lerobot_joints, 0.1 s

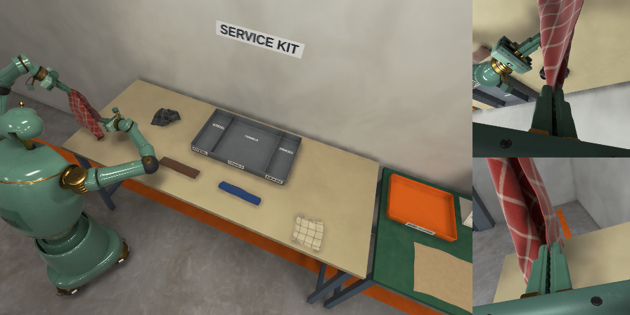R joints 111 56 -90 114 -37 35 -70, 524 -53 158, 9 97 -24, 99 -10 -3, 2. L joints 140 30 -65 96 146 -112 63, 490 53 356, 37 -46 -81, 78 63 0, 2. Torso joints 157. Base. Camera -287 -1095 1287, 60 17 -78, 35 -93 7
{"right_j1.pos": 110.8, "right_j2.pos": 56.0, "right_j3.pos": -90.4, "right_j4.pos": 114.4, "right_j5.pos": -37.1, "right_j6.pos": 34.8, "right_j7.pos": -69.7, "right_grip.pos": 2, "left_j1.pos": 139.9, "left_j2.pos": 30.1, "left_j3.pos": -65.0, "left_j4.pos": 96.0, "left_j5.pos": 145.6, "left_j6.pos": -111.8, "left_j7.pos": 63.2, "left_grip.pos": 2, "t1.pos": 156.6, "forward.pos": 0.0, "left.pos": 0.0, "turn_left.pos": 0.0}

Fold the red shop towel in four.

{"right_j1.pos": 118.0, "right_j2.pos": 57.1, "right_j3.pos": -93.6, "right_j4.pos": 110.7, "right_j5.pos": -42.1, "right_j6.pos": 47.3, "right_j7.pos": -68.2, "right_grip.pos": 0, "left_j1.pos": 135.7, "left_j2.pos": 31.8, "left_j3.pos": -61.7, "left_j4.pos": 95.9, "left_j5.pos": 146.3, "left_j6.pos": -111.7, "left_j7.pos": 55.5, "left_grip.pos": 0, "t1.pos": 156.6, "forward.pos": 0.0, "left.pos": -0.1, "turn_left.pos": 0.0}
